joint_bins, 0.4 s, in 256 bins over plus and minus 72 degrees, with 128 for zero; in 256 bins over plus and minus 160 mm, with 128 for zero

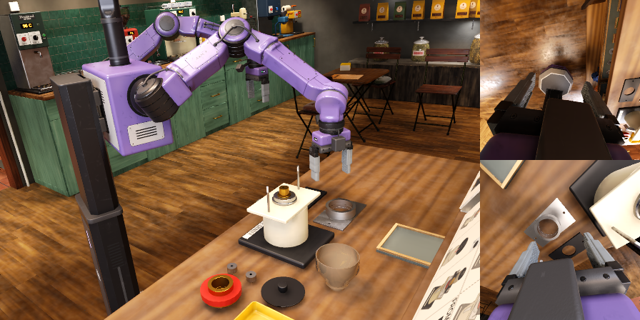R joints 122 -1 -54 94 74 -69 49, 442 -533 156, 0 1 -100, -98 20 0, 91. L joints 130 -7 29 64 5 -82 55, 586 36 254, 0 0 -100, 0 -100 0, 94. Torso joints 775. Base. Camera -286 -1295 633, 46 80 -38, 85 -52 -8

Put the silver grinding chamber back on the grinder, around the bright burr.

115 134 136 114 128 135 103 254 128 128 128 128 128 128 128 255 128 128 128 128
